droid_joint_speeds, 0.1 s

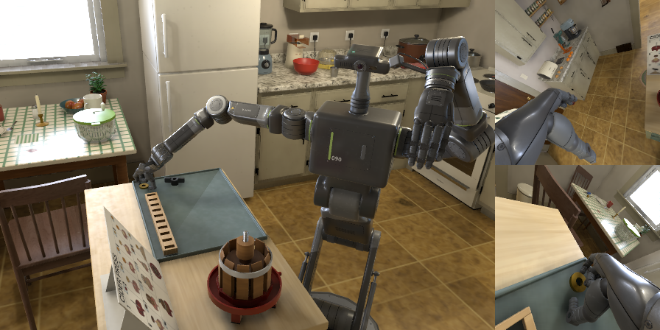R joints 82 97 -128 59 69 -39 89, 132 -854 7, 0 -1 -100, -18 -98 1, 32, tips 15 15 108, 16 80 109, 6 44 74, -10 40 66, -21 39 59. L joints 118 23 -53 57 64 -112 26, 529 214 591, 0 0 -100, -100 0 0, 96, tips 15 12 123, 21 -106 124, 4 -106 125, -13 -107 122, -28 -104 102. Torso joints 361. Base. Camera 1484 210 999, -82 -35 -46, -40 91 3

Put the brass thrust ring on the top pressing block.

[-0.03, -0.07, -0.10, -0.10, 0.12, 0.10, -0.03, 0.68, 0.005, 0.011, -0.010, 0.003, -0.016, -0.007, 0.000, 0.000, 0.000, 0.000, 0.000, 0.000, 0.000, 0.000, 0.000, 0.00, 0.00, 0.00, 0.00, 0.00, 0.00, 0.00, 0.00, 0.000, 0.000, 0.000, 0.000, 0.000, 0.000, 0.000, 0.000, 0.000, 0.000, 0.000, 0.000, 0.000, 0.000, 0.000, 0.000, 0.000, 0.000, 0.00]
